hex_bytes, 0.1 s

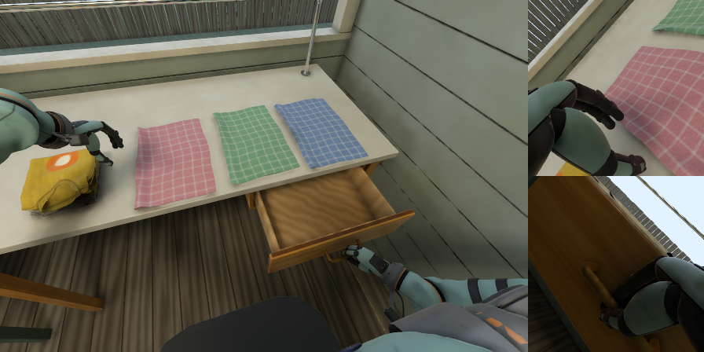R 263 635 192, -34 87 37, -58 -50 65, 0, tips 14 37 103, 18 45 105, 4 35 102. L -345 389 353, 13 99 1, 5 0 -100, 43, tips 13 -12 104, 18 -67 106, 3 -67 105. Base. Head -17 46. Camera 1360, 3 80 60, 100 -4 0

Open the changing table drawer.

8247CF7E4800800800FFF80080080080080080080080080080080080080080080075A800800800800800800800800800800800800800800
